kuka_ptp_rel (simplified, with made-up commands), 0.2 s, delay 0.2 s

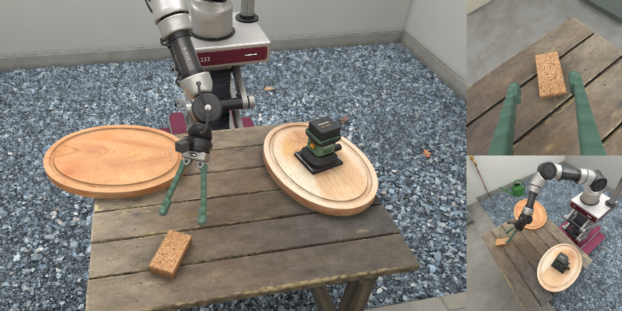R joints 33 67 32 84 -119 33 -70, 763 -233 96, 58 -36 -73, -52 -85 0, 83. Torso joints 85. Camera 1441 -302 856, -74 21 -65, 25 97 2

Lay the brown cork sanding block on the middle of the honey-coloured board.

PTP_REL {A1 -0.42, A2 0.91, A3 -0.43, A4 -1.61, A5 0.75, A6 -0.33, A7 -0.73}
